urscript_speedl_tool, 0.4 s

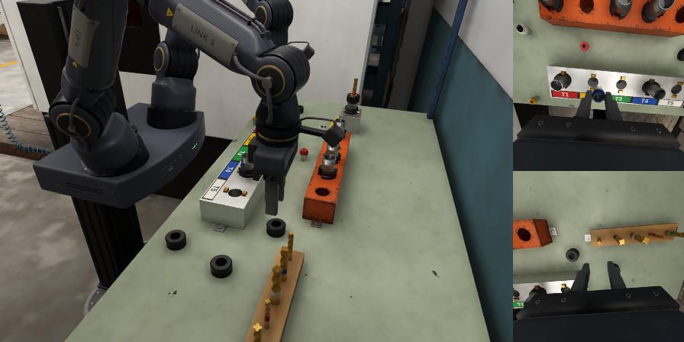R 35 368 491, 0 100 0, -30 0 -95, 33. L 41 344 875, 0 100 1, -31 1 -95, 24. Base. Camera 1369, 0 53 85, 100 -1 0

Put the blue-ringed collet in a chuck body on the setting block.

speedl(in_tool([0.069, 0.120, 0.059, 0.01, -0.01, 0.02]), a=5) # right
rq_move(179) # right
speedl(in_tool([-0.015, 0.230, -0.011, 0.00, 0.00, 0.00]), a=5) # left
rq_move(255) # left
set_base([0.000, 0.000, 0.000])
